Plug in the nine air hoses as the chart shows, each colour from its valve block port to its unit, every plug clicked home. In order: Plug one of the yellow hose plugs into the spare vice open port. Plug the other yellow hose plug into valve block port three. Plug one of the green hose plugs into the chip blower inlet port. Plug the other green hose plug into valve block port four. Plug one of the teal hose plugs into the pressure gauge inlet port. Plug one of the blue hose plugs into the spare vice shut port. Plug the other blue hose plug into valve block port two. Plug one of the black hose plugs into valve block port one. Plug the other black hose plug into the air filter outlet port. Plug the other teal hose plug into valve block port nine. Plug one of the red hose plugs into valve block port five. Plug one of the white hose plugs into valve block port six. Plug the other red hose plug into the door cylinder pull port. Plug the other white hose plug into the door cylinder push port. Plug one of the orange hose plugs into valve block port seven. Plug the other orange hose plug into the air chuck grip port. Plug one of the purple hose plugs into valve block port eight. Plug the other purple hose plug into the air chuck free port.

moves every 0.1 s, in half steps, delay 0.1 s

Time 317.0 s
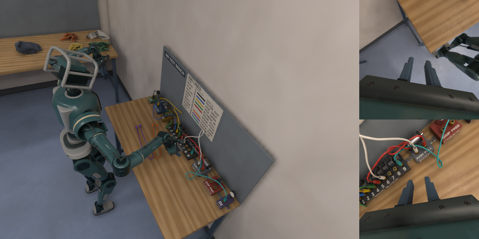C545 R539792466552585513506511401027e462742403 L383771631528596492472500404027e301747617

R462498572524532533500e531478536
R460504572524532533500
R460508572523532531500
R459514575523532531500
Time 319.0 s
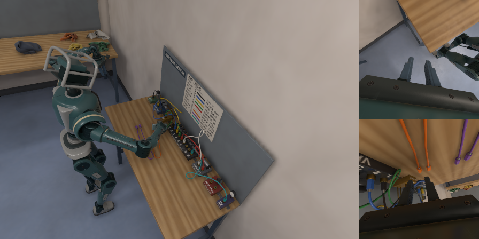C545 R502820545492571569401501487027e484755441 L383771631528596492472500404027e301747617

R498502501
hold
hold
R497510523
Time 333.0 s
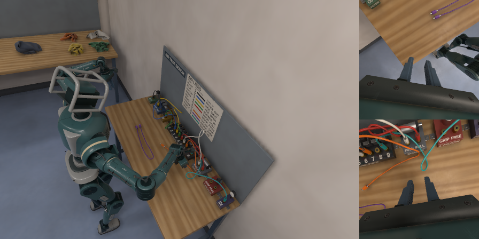C545 R547796446534592519549500413027e494733370 L408771588528596492472500404027e325747575

hold
hold
hold
R493494514500508511500
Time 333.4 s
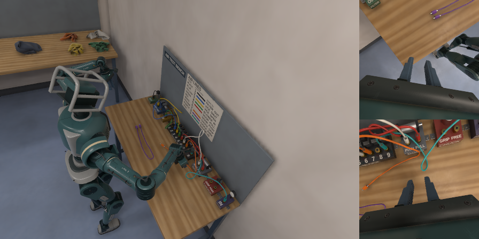C545 R547796446534592519549500413027e494733370 L408771588528596492472500404027e325747575

R487488530503518521500
R484488547502526530500
R480492559502532539500
R478500564503534542500
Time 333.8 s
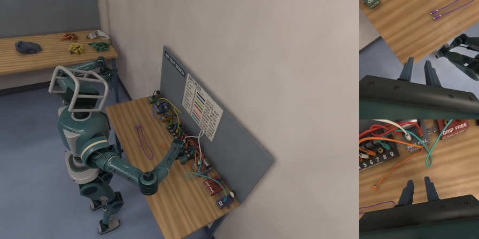C545 R545794451523596517538507408027e498730377 L407771588528596492472500404027e325747575

R478508564503534542500
R478518564503536542500e528502573
R479526566503536540500e524508573
R480534564504534540500
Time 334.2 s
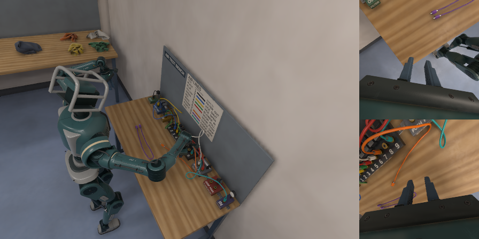C545 R541795466495599517508517402027e505729393 L408770588528596492472500404027e325747575

R480538564505534541500
R480542564503536542500
R477546563503536542500
R476550563505536541500
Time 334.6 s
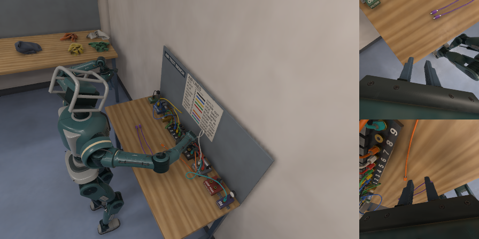C545 R537803479470593524476517404027e510736408 L408770588528596492472500404027e325747575

R477550561504534540500
R473550558503534540500
R472546556504534540500
R475540548504526529500
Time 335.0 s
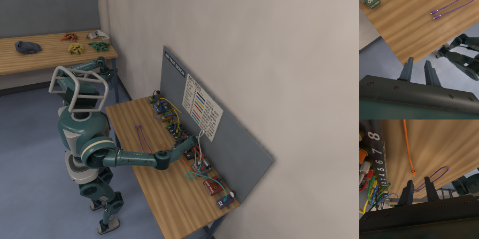C545 R531814493451579536448507415027e510749420 L408771588528596492472500404027e325747575

R479534538501516517500e491544524
R489518520501506506500
hold
hold
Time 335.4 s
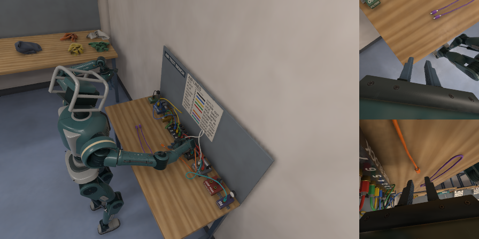C545 R527821501445571544437499422027e509759425 L408771589528596492472500404027e325747575

hold
R483510516
R464520533
R454530544499498498500
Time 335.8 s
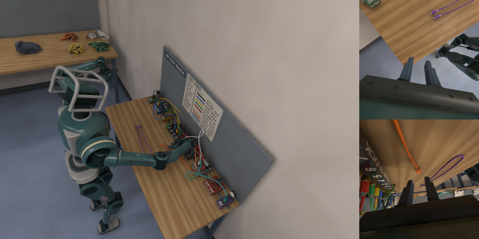C545 R526822502445571545437500422027e508759425 L408771588528596492472500404027e325747575

R454536544499496498500
R460544538
R469544529
R483540516
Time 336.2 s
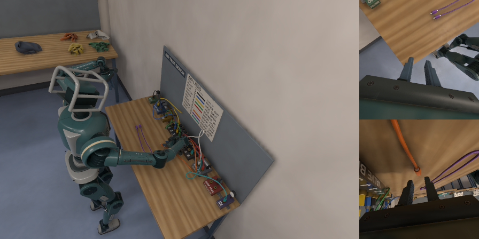C545 R517829511445571543439500421027e507763431 L407771589528596492472500404027e325747575

R495532504
R500524500
R502518499
hold
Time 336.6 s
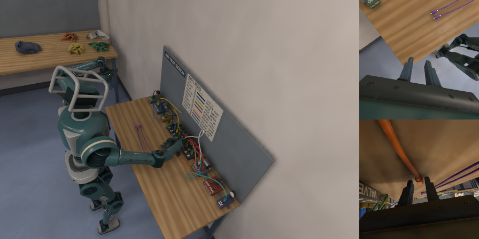C545 R515837513445571543438500421027e505768434 L408771588528596492472500404027e325747575

hold
R500508500497500499473
hold
R499508498
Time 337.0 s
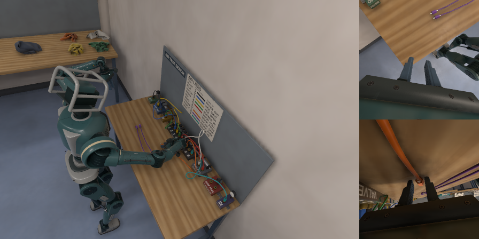C545 R515837513445571543439501421026e504768434 L407771588528596492472500404027e325747575

hold
hold
hold
hold
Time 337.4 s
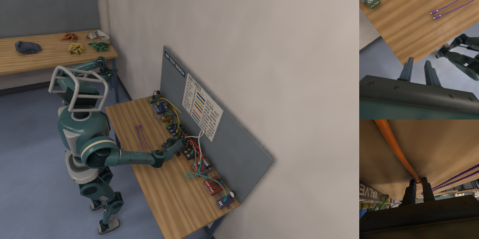C545 R515837514445572544438501421016e504768434 L407771588528596492472500404027e325747575

hold
R499484498e505482498
R500458496497498499500e514464487
R507426482499492487500
R513414459498484475500
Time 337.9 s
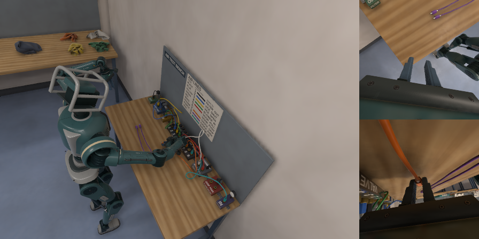C545 R515831513446573542439501421016e506764433 L408771589528596492472500404027e325747575

R518412442497480464500
R523420433498478461500
R529430423497476460500e503422429 Le500498500
R538436418495476459500e497430429
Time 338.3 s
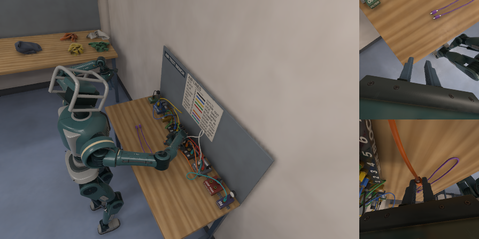C545 R519813500462586534454514413016e510748418 L407771588528596492472500404027e325747575

R542446411495476459500e490444423
R547454409496476460500e484452424
R553464407496476460500
R559470406497478458500
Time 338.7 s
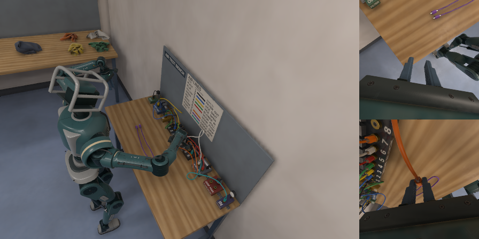C545 R528802481485595527476523406016e508735402 L407771588528596492472500404027e325747575

R560476408497478460500
R563482406496476460500
R566488407495476459500e465498426
R568492411497478458500
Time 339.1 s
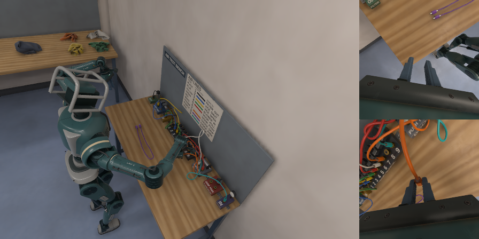C545 R541797461510597524500524403016e502733384 L408770588528596492472500404027e325747575

R568496413497478460500
R571500414497478460500
R575504417497478460500
R577508422497478458500
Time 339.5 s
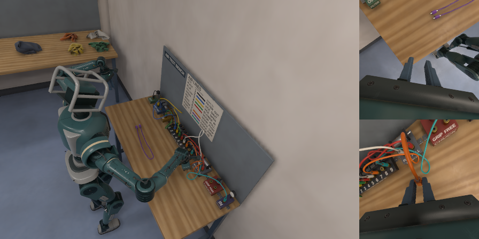C545 R556797441535590526524518405016e494736369 L407771588528596492472500404027e325747575

R581518431497478458500
R586528442497478460500
R589540469497480464500e513506514
R589548493498484470500e534502537
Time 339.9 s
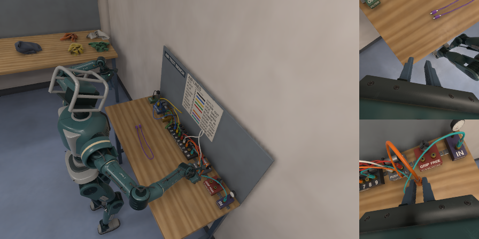C545 R574801427556577531543506410016e489741363 L407770588528596492472500404027e325747575

R572542514499490483500e538504547
R550532519e536508546
R526516515e519500529
hold
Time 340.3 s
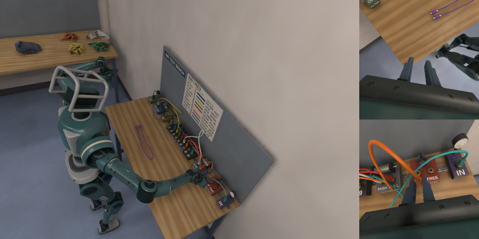C545 R588809429562571534549499413016e496742371 L408771588528596492472500404027e325747575

hold
hold
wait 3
R499500503
hold
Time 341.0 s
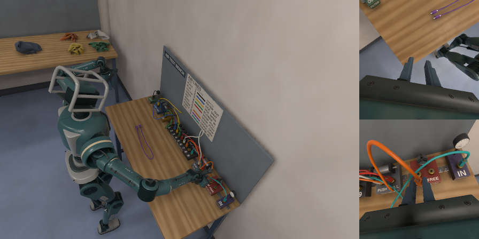C545 R588809429562571534549500413016e497742373 L407771588528596492472500404027e325747575

hold
hold
R502516510
R507530516
R514538516
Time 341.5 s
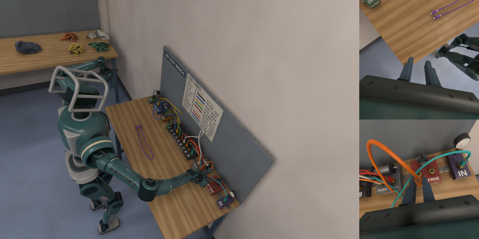C545 R588811431562571534549500413016e497742374 L407771588528596492472500404027e325747575

R517536514
R522528514
R527522516
R527516516
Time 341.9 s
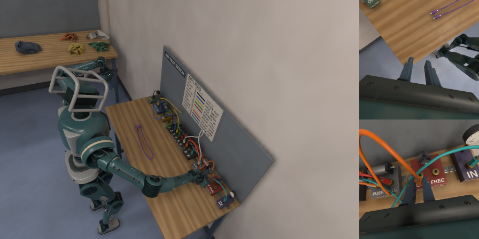C545 R592818434562571534549500413016e501745380 L407771588528596492472500404027e325747575

R526510515
R520504511502500499500
R515504509
hold
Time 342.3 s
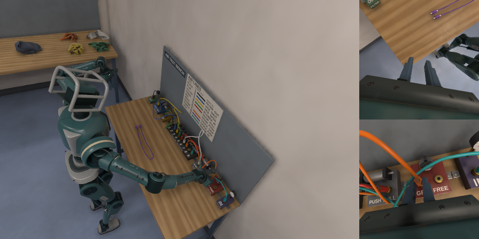C545 R597820437562571534549500413016e504749386 L408771588528596492472500404027e325747575

R503500501
hold
hold
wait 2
R501504497
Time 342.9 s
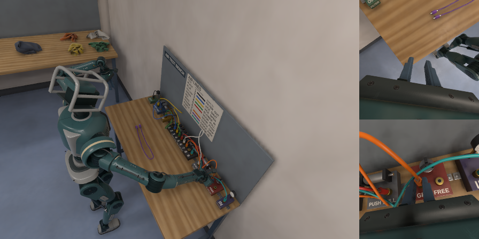C545 R598820437562571534549500413016e505750387 L407771588528596492472500404027e325747575

R503506497
R503510497
R502512499
R500512500
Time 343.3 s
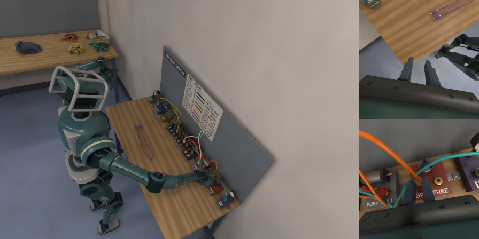C545 R599822437562571534549500413016e505751388 L407771588528596492472500404027e325747575

R500514500
hold
hold
hold
R500518500
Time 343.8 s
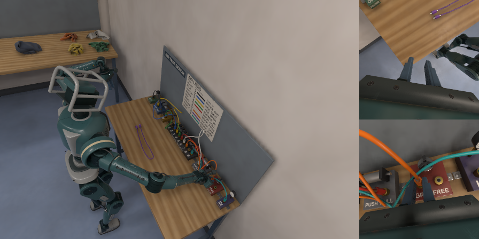C545 R599823437562570535549500413016e505752388 L407771588528596492472500404027e325747575

R501528502
R501532502
R503538501
hold
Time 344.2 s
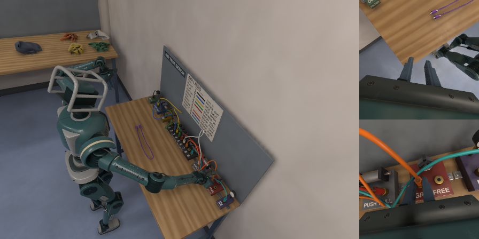C545 R599824437563569535548500412016e505753389 L407770588529595492472500404027e325747575

hold
R500516500
R500502500
R500498500e503488503
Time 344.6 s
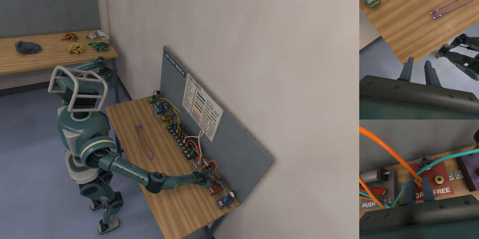C545 R599825437563569535549500413016e505754389 L407771588528596492472500404027e325747575

R500496500
R500502500
R500510500
R500508500
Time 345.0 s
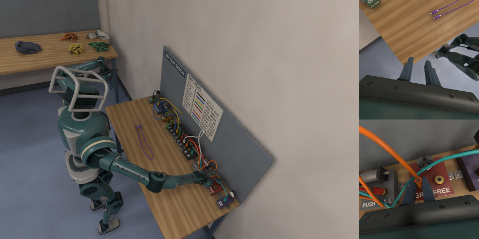C545 R599825437562570534549500413016e505752389 L407770588528596492472500404027e325747575

R500502500
hold
hold
hold
R500502500499500503511
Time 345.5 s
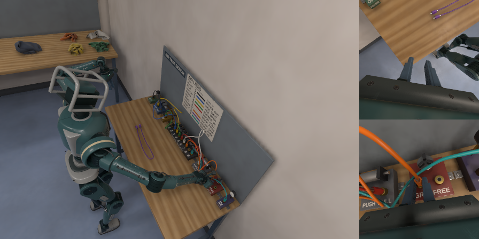C545 R599825437562570534549500413016e505752389 L407771588528596492472500404027e325747575

hold
R500500500500500500500
hold
R491488495
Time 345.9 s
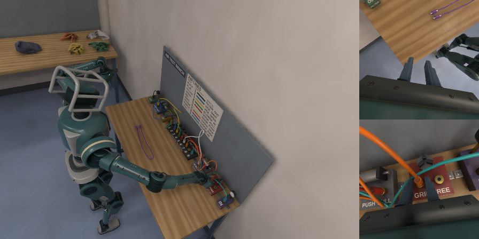C545 R599825437562571534549500413027e505753389 L408771588528596492472500404027e325747575

R479472487
R461452476
R442434467498500501500
R429426459495502509500
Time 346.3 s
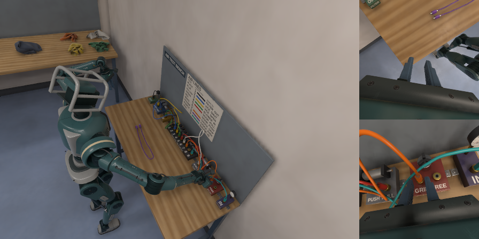C545 R594819434562571534549500413027e502747382 L408771589528596492472500404027e325747575

R423428455489502520500
R420432452484500529500
R415438452480498535500
R422446458481498532500
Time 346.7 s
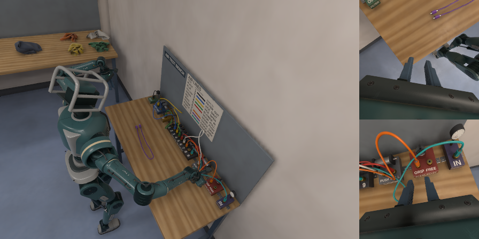C545 R578804425553580529548500412027e492740366 L407771588528596492472500404027e325747575

R437460467484498527500
R460478478489500520500
R483492490
hold
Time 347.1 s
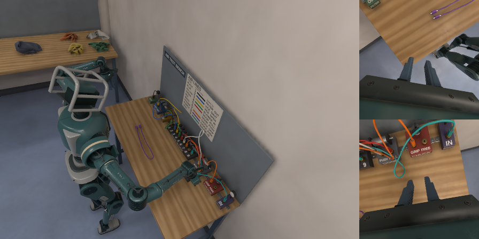C545 R564795418536591520548500412027e487739361 L407771588528596492472500404027e325747575

R500500500
hold
B500502500
B500506500
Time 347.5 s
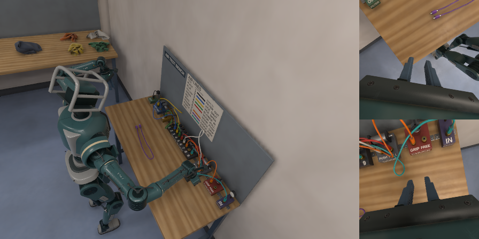C545 R564795418535592519548500412027e487739361 L407771588528596492472500404027e325747575

B501511500
B501517500
B501523500
B501527500
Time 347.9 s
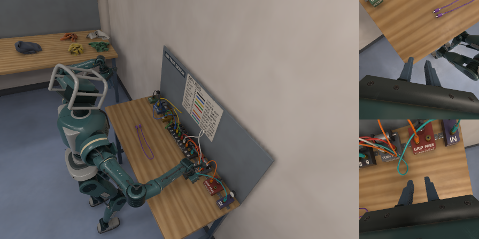C545 R561795422535592519548500412027e485739365 L405770593528596492472500404027e323747579

B502530499
B502533499
B502535500
B501536500
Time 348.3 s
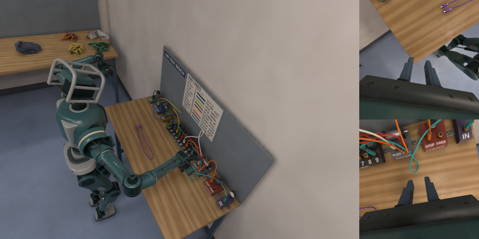C545 R555795434535592519548500412027e479739376 L399770605528596492472500404027e317747590

B501535500
B502534500
B502531500
B502528499
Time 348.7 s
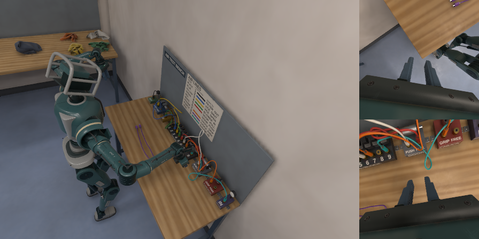C545 R548795448535592519548500412027e471739390 L392771619528596492472500404027e310747604

B501523499
B501518500
B500513500
B500507500
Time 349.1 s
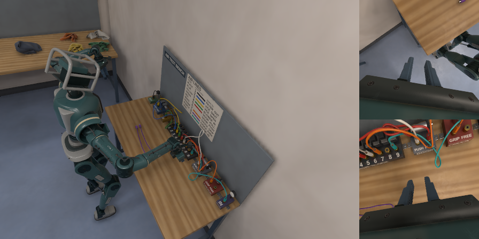C545 R543795456535592519548500412027e466739399 L387771627528596492472500404027e305747613

hold
hold
hold
hold
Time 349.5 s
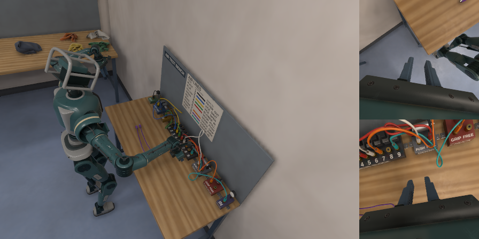C545 R543795457535592519548500412027e465739400 L387770628528596492472500404027e304747615

hold
R487492515503510507500
R472486530505520517500
R454482549509530525500
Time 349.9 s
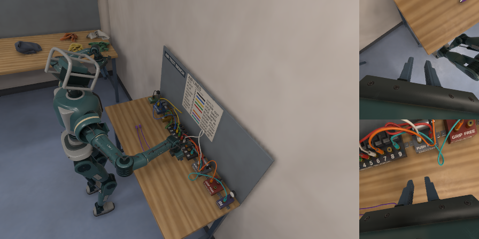C545 R541794459532593519543503410027e466739401 L387770628528596492472500404027e304747615

R442482561511538530500
R433486571513540534500
R430496575513540534500
R428504575513540534500e521486528
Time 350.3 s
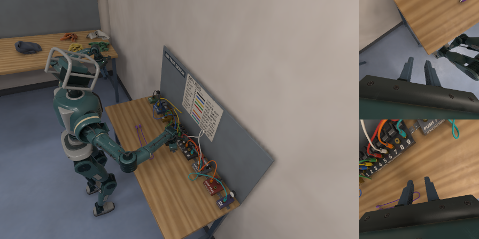C545 R528791473516597521515518403027e470736405 L387771628528596492472500404027e304747615

R427510578514542536500e518484525
R425516582514542536500
R425522583513540534500
R424526586515540533500
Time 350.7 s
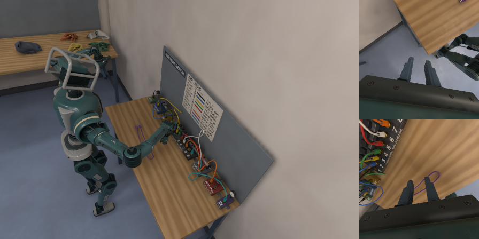C545 R512794490498596528479527406027e474734411 L387771628528596492472500404027e304747615

R424530586515542533500
R425534583513542534500e519508529
R428538584513542534500e521504537
R430542584515540535500
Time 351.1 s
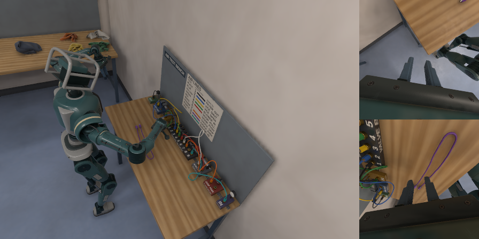C545 R496800509485591540445525421027e478735417 L387770628528596492472500404027e304747615

R434542582515540535500
R437544580515542533500
R441546579515542533500
R445548577515542533500e520522550
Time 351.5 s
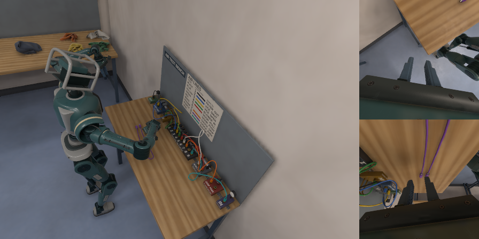C545 R482810526477581554418514444027e483739426 L387770628528596492472500404027e304747615

R452548574514540531500
R461542559510528522500
R471536543505514511500
R486518524503504503500
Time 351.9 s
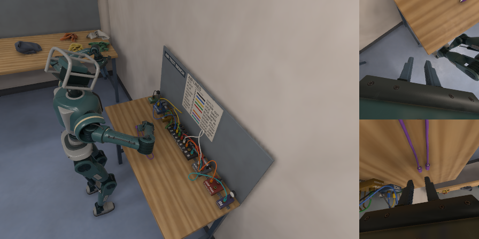C545 R472819541476572566406500466027e487744438 L387771628528596492472500404027e304746615

hold
hold
hold
hold
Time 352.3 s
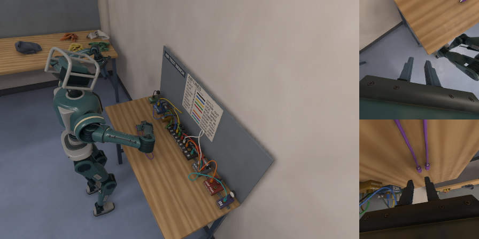C545 R471821542476571567406500467027e488745441 L387771628528596492472500404027e304746615

hold
R502500499
hold
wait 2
R492510521500502500495
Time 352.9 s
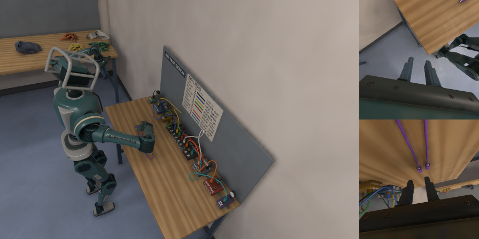C545 R471821542476571567406500467027e488745441 L387771628528596492472500404027e304746615

R485522544
R479532557497500499500e509496579
R479538555e504500583
R484540547e499510572
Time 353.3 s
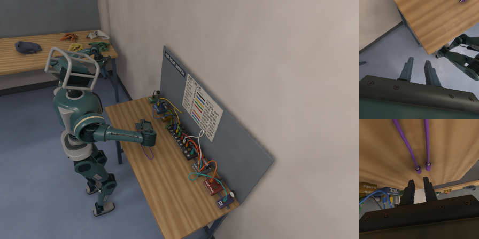C545 R468826552477571566406500467022e489745452 L387771628528596492472500404027e304746615

R488542536e497518556
R493538518
R498534505
R502524499
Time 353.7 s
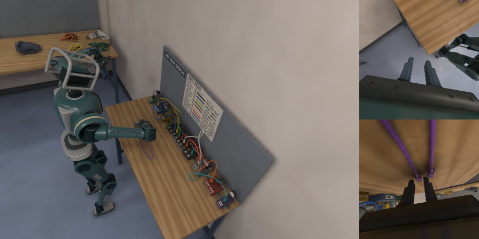C545 R466835558477572566406500467022e489749464 L387771628528596492472500404027e304747615

R502516499
R500508500
R500508500
hold
